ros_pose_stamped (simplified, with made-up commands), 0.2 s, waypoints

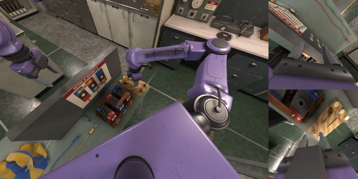R 396 -183 164, 0 1 -100, 99 -16 -1, 42. L 502 198 324, 0 0 -100, 88 -48 1, 66. Base. Head -27 62. Camera 108 -30 666, 42 -22 -88, -46 -89 0
right_pose: {position: {x: 0.3957, y: -0.1832, z: 0.1644}, orientation: {x: -0.760, y: -0.649, z: -0.001, w: 0.004}}
right_gripper: {position: 0.0424}
left_pose: {position: {x: 0.5019, y: 0.1981, z: 0.3237}, orientation: {x: 0.860, y: 0.511, z: 0.002, w: 0.002}}
left_gripper: {position: 0.0659}
base: {forward: 0.0000, left: 0.0000, turn_left: 0.000}
head: {pan: -0.480, tilt: 1.081}

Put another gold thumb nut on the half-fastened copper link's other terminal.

right_pose: {position: {x: 0.4041, y: -0.2432, z: 0.1332}, orientation: {x: -0.619, y: -0.785, z: -0.002, w: 0.000}}
left_pose: {position: {x: 0.5016, y: 0.1982, z: 0.3232}, orientation: {x: 0.860, y: 0.511, z: 0.002, w: 0.002}}
